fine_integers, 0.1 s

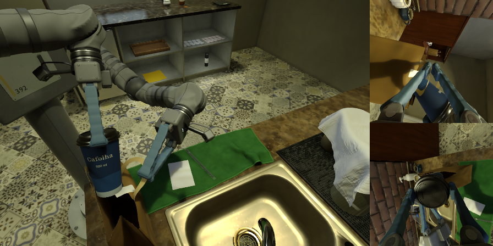R 564 -92 363, 43 -50 -75, -68 36 -63, 91. L 690 -88 308, 10 -98 -18, 2 -17 98, 1. Camera 889 -241 684, -38 62 -69, 86 51 -2
56392,-9168,36289,-13419,24644,-10329,9123,68975,-8822,30765,17457,885,681,103

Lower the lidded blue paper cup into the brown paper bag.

57679,-9211,34995,-14050,25135,-10663,7995,69390,-7996,30565,17458,880,672,27
